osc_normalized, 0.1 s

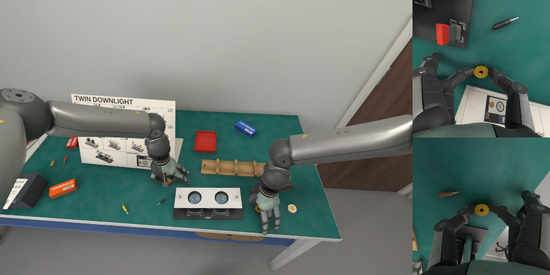R 424 -195 819, 0 0 -100, -94 -34 0, 23, tips 0 -20 144, 23 78 145, 0 20 146, -23 78 145. L 538 155 819, 0 0 -100, -17 99 0, 22, tips 0 20 145, 23 -79 144, 0 -19 146, -23 -86 142. Base. Head 0 48. Camera 135 -1 1531, 67 0 -75, 0 -100 0

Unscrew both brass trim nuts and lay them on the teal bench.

[0.000, 0.000, 0.000, 0.000, 0.000, 0.000, 0.87, 0.000, -0.018, 0.008, 0.000, 0.000, 0.000, 0.000, 0.028, 0.008, 0.000, 0.000, 0.000, 0.000, 0.000, 0.000, 0.000, 0.000, 0.000, 0.88, 0.000, 0.030, 0.011, 0.000, 0.000, 0.000, 0.000, -0.047, 0.022, 0.000, 0.011, 0.008, 0.000, 0.000, 0.000, 0.000, 0.000]
